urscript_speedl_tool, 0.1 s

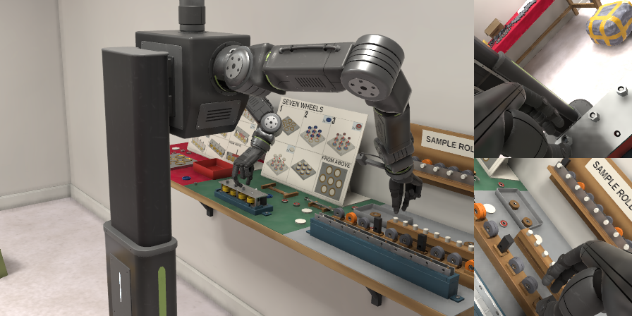R 397 489 1331, 0 100 0, 60 0 80, 16, tips 12 25 104, 20 54 105, 5 54 106, -8 33 55, -18 33 50. L 24 560 1744, 0 100 1, 84 0 54, 19, tips 13 -23 105, 20 -55 106, 5 -54 105, -8 -34 52, -18 -33 46. Base. Camera 640, 0 27 96, 100 -1 0

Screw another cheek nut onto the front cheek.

speedl(in_tool([0.000, 0.000, 0.000, 0.00, 0.00, 0.00]), a=5) # right
rq_move(203) # right
set_thumb([0.000, 0.000, 0.000]) # right
set_index([0.000, 0.000, 0.000]) # right
set_middle([0.000, 0.000, 0.000]) # right
set_ring([0.000, 0.000, 0.000]) # right
set_little([0.000, 0.000, 0.000]) # right
speedl(in_tool([0.002, 0.007, -0.009, -0.05, -0.05, -2.11]), a=5) # left
rq_move(197) # left
set_thumb([0.000, 0.000, 0.000]) # left
set_index([0.000, 0.000, 0.000]) # left
set_middle([0.000, 0.000, 0.000]) # left
set_ring([0.000, 0.000, 0.010]) # left
set_little([-0.001, -0.003, 0.012]) # left
set_base([0.000, 0.000, 0.00])
